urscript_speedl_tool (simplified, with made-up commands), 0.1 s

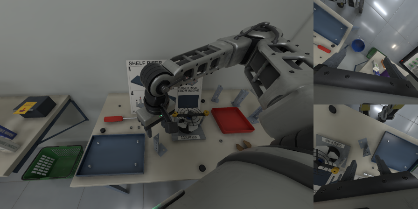R 0 339 203, 0 100 0, -79 0 -61, 55. L -458 187 63, 0 100 0, -90 0 -44, 110. Base. Head -26 46. Camera 497, 0 72 70, 100 0 0

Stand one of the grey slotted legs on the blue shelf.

right: speedl(in_tool([0.010, 0.007, 0.015, -0.03, -0.03, -0.06]), a=5)
right: rq_move(127)
left: speedl(in_tool([0.000, 0.000, 0.000, 0.00, 0.00, 0.00]), a=5)
left: rq_move(0)
set_base([0.000, 0.000, 0.00])
set_head([0.00, 0.00])
